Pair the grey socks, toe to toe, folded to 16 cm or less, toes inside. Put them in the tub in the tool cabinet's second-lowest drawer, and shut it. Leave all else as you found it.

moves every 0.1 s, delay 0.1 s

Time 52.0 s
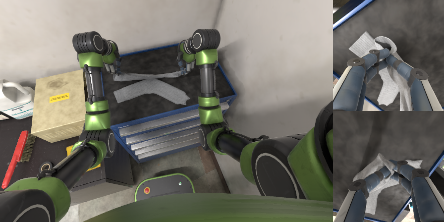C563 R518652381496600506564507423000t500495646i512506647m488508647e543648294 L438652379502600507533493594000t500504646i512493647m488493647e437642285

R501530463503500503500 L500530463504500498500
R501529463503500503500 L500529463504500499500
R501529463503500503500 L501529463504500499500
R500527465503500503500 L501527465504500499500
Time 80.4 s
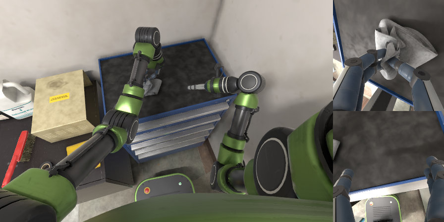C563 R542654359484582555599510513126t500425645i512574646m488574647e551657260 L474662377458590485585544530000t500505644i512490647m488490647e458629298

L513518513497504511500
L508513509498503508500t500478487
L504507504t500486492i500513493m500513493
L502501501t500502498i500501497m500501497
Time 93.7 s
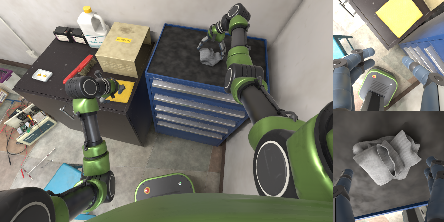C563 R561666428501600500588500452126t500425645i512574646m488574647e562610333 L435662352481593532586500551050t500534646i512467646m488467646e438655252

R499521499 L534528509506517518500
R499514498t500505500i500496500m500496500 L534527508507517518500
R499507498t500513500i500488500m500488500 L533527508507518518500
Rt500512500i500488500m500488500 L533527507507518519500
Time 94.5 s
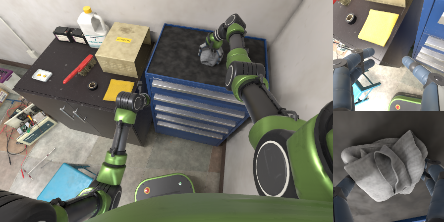C563 R561676428501600500588500453099t500442645i512559647m488559647e562608335 L459681359462573557592536515050t500534646i512467646m488467646e443657244

Rt500512500i500488500m500488500 L531523504508520519500
R499499498t500512500i500488500m500488500 L531522504508520519500
Rt500512500i500488500m500488500 L530522503509520519500
Rt500512500i500488500m500488500 L531521503509521519500
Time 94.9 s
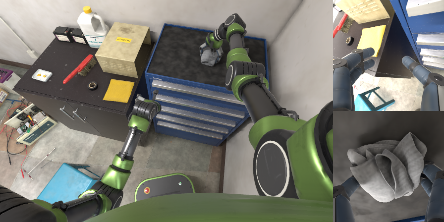C563 R561675428501600500588499453071t500457645i512545646m488545646e562608335 L469688362462558572583556499050t500534646i512467646m488467646e444657242

Rt500512500i500488500m500488500 L530520502509521519500
Rt500511500i500488500m500488500 L531519502509521519500
Rt500505500i500490500m500490500 L530519502509520519500
Rt500504500i500495500m500495500 L530519501509520518500
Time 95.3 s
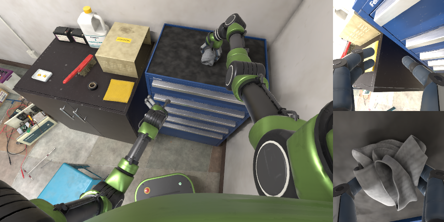C563 R560675428500600500588500453045t500469646i512532647m488532647e562608335 L480695364470541586566574487050t500534646i512467646m488467646e445657241

Ri500499500m500499500 L530518501508521518500
Rt500508498i500496499m500497499 L530518500508521518500
Rt500512497i500493498m500493498 L530517500509521518500
R499498498t500512497i500491498m500492498 L530517499509521518500
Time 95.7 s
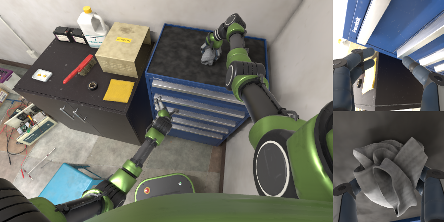C563 R560675428500600500588500453037t500473645i512528647m488527646e562608335 L491702365484527595543588482050t500534646i512467646m488467646e447657243

R499494497m500493499 L529517499509521518500
R498488497t500504500i500496500m500497500 L528517499509521518500
R498479495t500501501 L527517499509521517500
R498471494t500499501i500499501m500500501 L525516499508520516500
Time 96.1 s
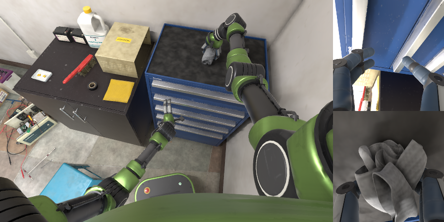C563 R560674428500600500588500453020t500483643i512521645m488520645e562609334 L502708365504515599519597485050t500534646i512467646m488467646e449656245

R498466493 L520513498506516512500
R498466493 L514509498504511509500
R498471494i500499500 L507504498502506505500
R498479495t500500501i500501500
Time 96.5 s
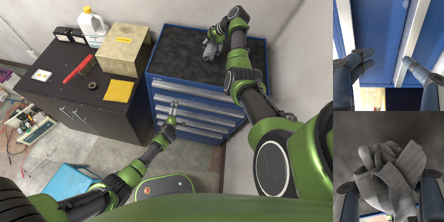C563 R560664426500600501588500453022t500481644i512521646m488521646e561613332 L510712365522508597500600491050t500534646i512467646m488467646e451656248

R499488497t500499501m500500501 L500500499
R499494498
Ri500499500
Rt500501500
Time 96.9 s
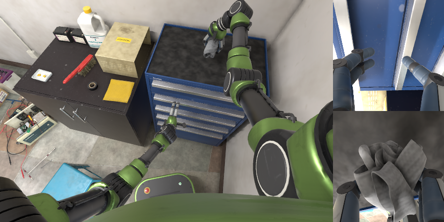C563 R560659426500600500588500453024t500480646i512522646m488521647e561613332 L511713365524509597498600492050t500534646i512467646m488467646e451655248

Rm500499499
hold
hold
R498498498 L498499499
L498498499
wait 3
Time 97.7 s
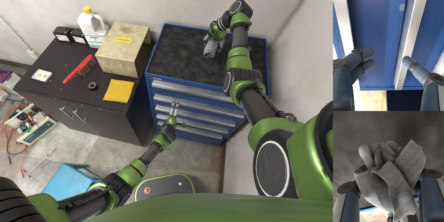C563 R559659425500600500588500453024t500480646i512521647m488521646e561613332 L511713365524509597498600492050t500534646i512467646m488467646e451655248

R498499491500499500500
R497499483
R496499469501498500500
R495498457502497499500
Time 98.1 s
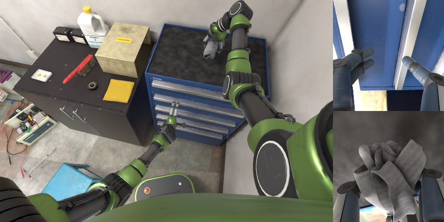C563 R559659422500600500589500453024t500480646i512521647m488521646e561616330 L511713365524509597498600492050t500534646i512467646m488467646e451655248

R493499443503496499500
R492499434503495499500
R491500428503494499500
R491500427502494498500
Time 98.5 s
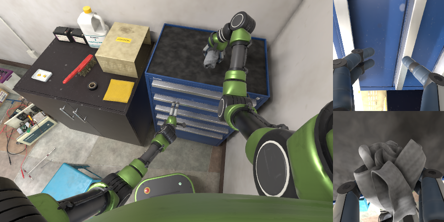C563 R557659404501600505591501458024t500480646i512521647m488521646e559632316 L511713365524509597498600492050t500534646i512467646m488467646e451656248

R491500427502494498500
R491501427502495499500
R492504428502495499500
R493508429502495499500
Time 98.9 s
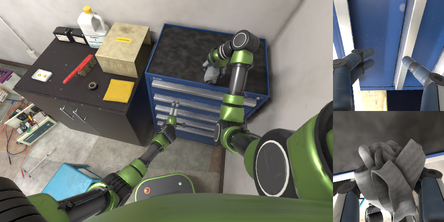C563 R554659380503600509593501464024t500480646i512521647m488521646e557646297 L511713365524509597498600492050t500534646i512467646m488467646e451655248

R494514430502495499500
R495520432501495499500
R496527435501496499500
R496532439501497499500
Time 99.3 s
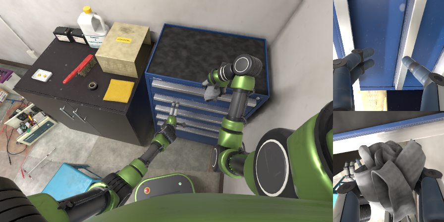C563 R553665356503599512595500469024t500480646i512521647m488521646e553655276 L511713365524509597498600492050t500534646i512467646m488467646e451655248

R496534446501497499500
R496533455
R496527467
R496520478
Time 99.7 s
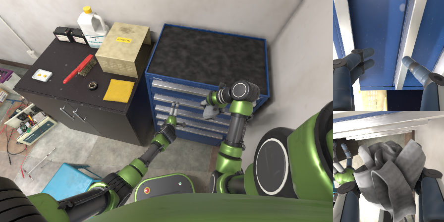C563 R552676339504599513596500472024t500480646i512521647m488521646e549657253 L511713365524509597498600492050t500534646i512467646m488467646e451655249

R497511489
hold
hold
hold
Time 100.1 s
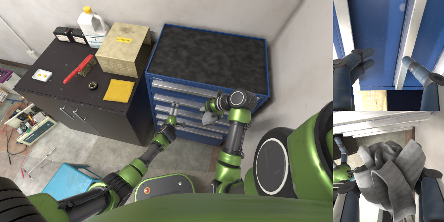C563 R551680335504599513596500472024t500480646i512521647m488521646e547657245 L511713365524509597498600492050t500534646i512467646m488467646e451655249

hold
R499500498 L500500499
R499503499e500503499 L500503499e500503500
R499507499e500508500 L500507499e500508500
R500512499e500513500 L499512499e500513500
R500516499e500518500 L499516499e500518500
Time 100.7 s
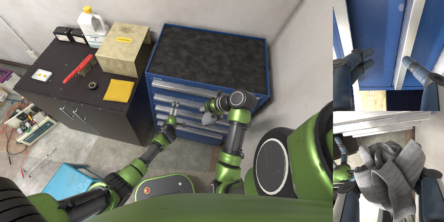C563 R551681335504599513596500472024t500480646i512521647m488521646e547657245 L511713365524509597498600492050t500534646i512467646m488467646e452655249

R500520499e500522500 L499521499e500522500
R499525499e500525499 L500525499e500525501
R499529499e500526498 L500529499e501526502
R499531499e499526497 L500531499e502525503
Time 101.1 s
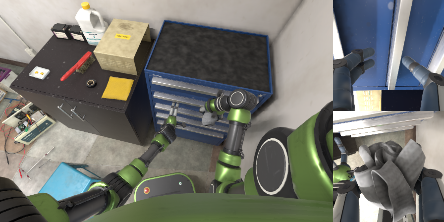C563 R551681335504599513596500472024t500480646i512521647m488521646e547657245 L511713365524509597498600492050t500534646i512467646m488467646e451655249

R500529499e500525498 L499529499e501525502
R500526499e500525499 L500526499e501525501
R500524499e500525500 L500524500e500525500
R499523499e500526500 L500523499e500526500
